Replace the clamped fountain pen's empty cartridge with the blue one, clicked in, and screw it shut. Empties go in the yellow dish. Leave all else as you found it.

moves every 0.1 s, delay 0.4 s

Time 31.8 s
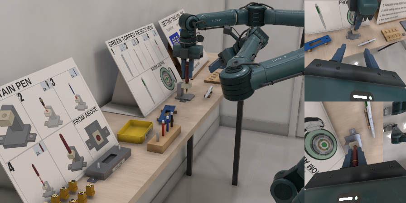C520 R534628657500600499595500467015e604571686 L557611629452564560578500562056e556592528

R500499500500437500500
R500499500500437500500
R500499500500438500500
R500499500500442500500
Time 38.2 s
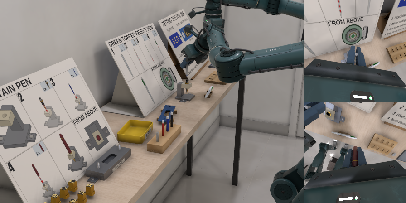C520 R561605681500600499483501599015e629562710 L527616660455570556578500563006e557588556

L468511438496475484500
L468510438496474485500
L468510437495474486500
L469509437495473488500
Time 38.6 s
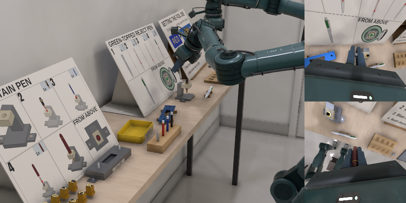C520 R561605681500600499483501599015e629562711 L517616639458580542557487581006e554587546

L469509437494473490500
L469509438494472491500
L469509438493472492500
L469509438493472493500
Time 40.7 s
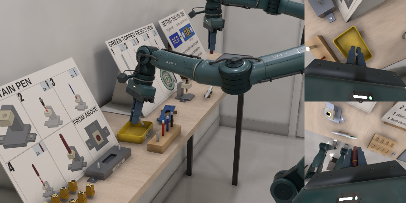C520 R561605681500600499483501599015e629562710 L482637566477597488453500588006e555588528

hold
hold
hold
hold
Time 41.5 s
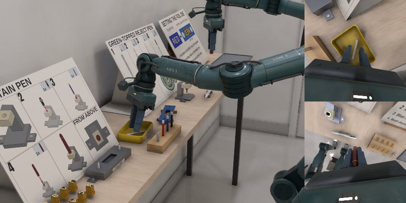C520 R561605681500600499483501599015e629562710 L483642566477597488453500588024e555590528

L506465499500502501500
L513468498501506504500
L521477495501512508500e509496459
L526488494501517512500
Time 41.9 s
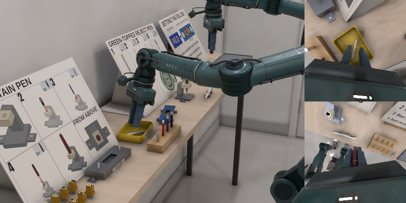C520 R561605681500600499483501599015e629562710 L482637566477597488453500588024e555588527

L529495495501519514500
L530498495500520514500
L530497495499520515500
L531497495498519515500
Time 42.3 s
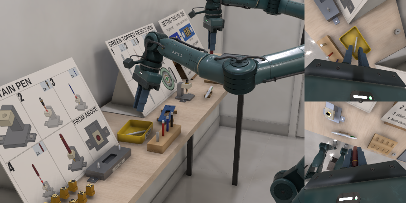C520 R561605681500600499483501599015e629562711 L487624565470595491461497592018e556584518

L531497496498518516500
L530499496497517516500
L527504496497515514500
L523509497497511511500
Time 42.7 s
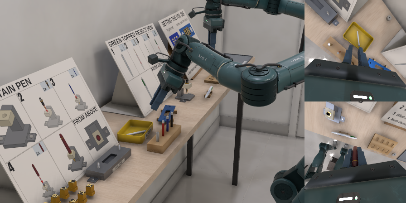C520 R561605681500600499483501599015e629562711 L498623563452588500486492599018e565586498

L512513499498506506500
L502512500
L498508500
hold
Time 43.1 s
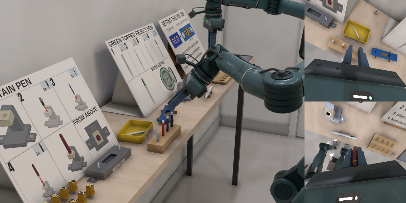C520 R561605681500600499483501599015e629562711 L512622561433573512515497599018e575584484

hold
hold
L495505500
L491510499
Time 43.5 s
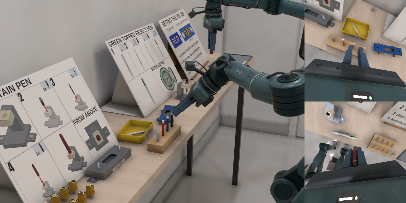C520 R561605681500600499483501599015e629562711 L515627561430570515521500598018e578585482

L487515499
L485517500501501501500
L484518502
L485516502
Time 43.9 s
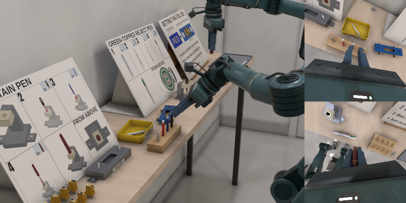C520 R561605681500600499483501599015e629562711 L514628561430570515521500598018e578586482

L487513502
L490510502
L494506501
L498502501
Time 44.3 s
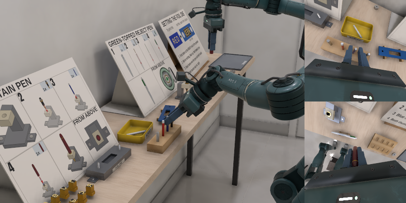C520 R561605681500600499483501599015e629562711 L507635561430569516521500598018e577588484

hold
L501499500500500500482
hold
L500500500
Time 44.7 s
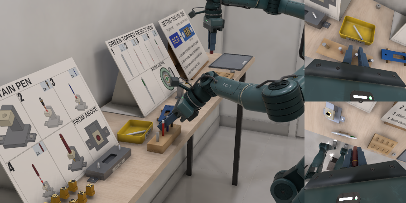C520 R561605681500600499483501599015e629562711 L504639561430569516521500598018e575590486

hold
hold
hold
L500494500
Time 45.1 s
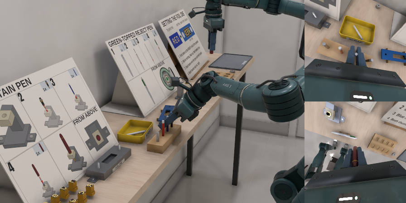C520 R561605681500600499483501599015e629562711 L504639561430569516521500598007e575590486

L500486500
L499478500
L499474500
L500466500
L501461504
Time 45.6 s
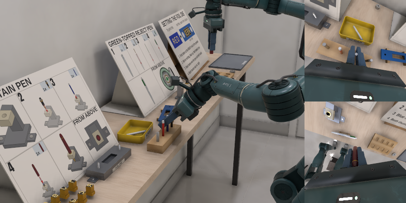C520 R561605681500600499483501599015e629562711 L504638561430569516521500598006e575590486

L504465517499502499500
L507473533499506499500
L511486547499509499500
L513495555500511499500
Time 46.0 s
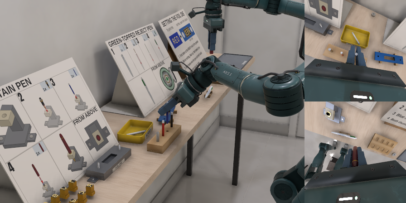C520 R561605681500600499483501599015e629562711 L504625562430569516521499598006e575587486

L514500559500511499500e478505537
L515500559500512499500
L515500559500512500500
L515500559500512500500
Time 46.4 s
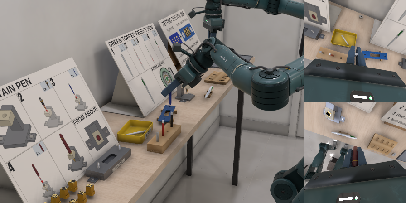C520 R561605681500600499483501599015e629562710 L508615577433571521530500595006e569585492

L515499559501512500500
L515500559501512499500
L515501558500512500500
L515499559501512501500
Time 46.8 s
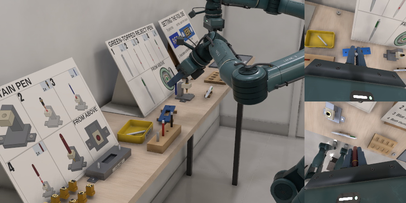C520 R561605681500600499483501599015e629562711 L513616601438571532546500589006e560588509

L516499559501512501500
L515500558501512501500
L515499556501512501500
L514499552502511501500
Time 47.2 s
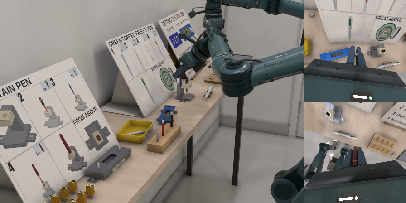C520 R561605681500600499483501599015e629562711 L519616626444572542561500580006e555589527

L511501542501509501500
L508504531501506500500
L504507517501503500500
L502509506
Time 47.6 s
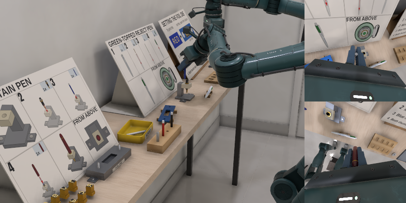C520 R561605681500600499483501599015e629562711 L525615650452570552573500568006e555589546

L500509500
L500507500
L500504500
hold
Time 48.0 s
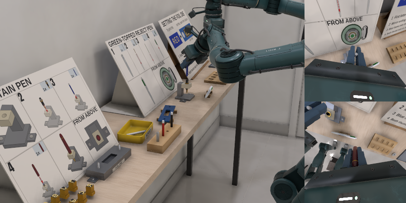C520 R561605681500600499483501599015e629562711 L528617661455570556578500562006e557589557

hold
hold
L500503499
L500505499
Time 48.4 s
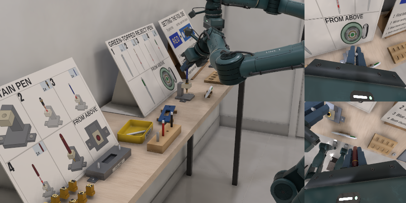C520 R561605681500600499483501599015e629562711 L528620661455569556578500562006e557590557

L500507500
L500506500
L500504500
hold
hold
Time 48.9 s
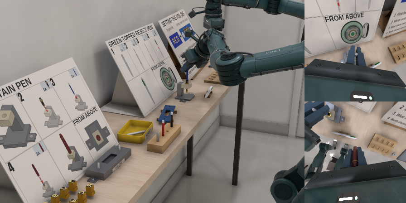C520 R561605681500600499483501599015e629562711 L528621661455569556578500562006e558591556

L500505500
L500509500
L500512500
L500514500
L500514500
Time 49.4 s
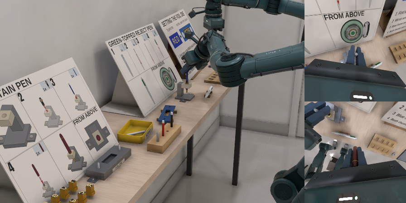C520 R561605681500600499483501599015e629562711 L528622661455569556578500562006e558591556

L500516500
L500513500
hold
hold
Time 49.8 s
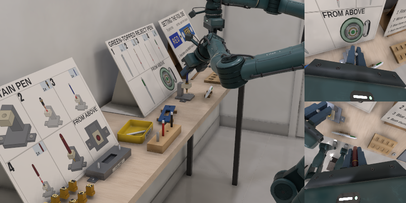C520 R561605681500600499483501599015e629562711 L528625661455569557578500562006e558593556

L499509500
L499506500
L499503500
L500500500
L500499500
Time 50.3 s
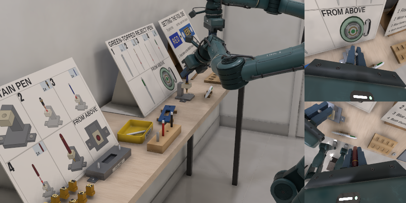C520 R561605681500600499483501599015e629562711 L528626661454569557578500562006e558594556

L500498500
hold
hold
R500500500 L500498500500500500516
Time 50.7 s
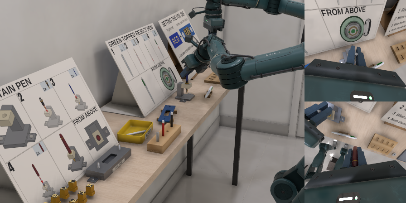C520 R561605681500600499483501599015e629562711 L528626661455569556578500562006e558593556

hold
hold
hold
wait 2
L501498498
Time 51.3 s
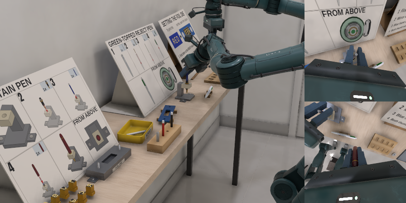C520 R561605681500600499483501599015e629562711 L528625661455569556578500562016e558593556

L503494495
R498500498 L507489490
R494500494 L510484486
R487501488 L513483483500500500523
R480502482500499500500 L515484480
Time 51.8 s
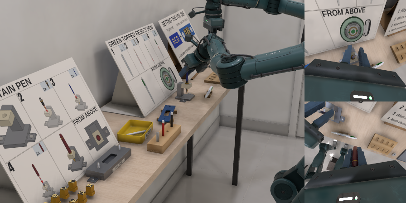C520 R561605681500600499483501599015e629562711 L528625661455570556578500562022e558593556

R472503475500498500500 L520488475501500501500
R466503468500498500500 L525491468502500502500
R463503465501498500500 L529493462502500502500
R465503467501498501500 L531494460502500502500
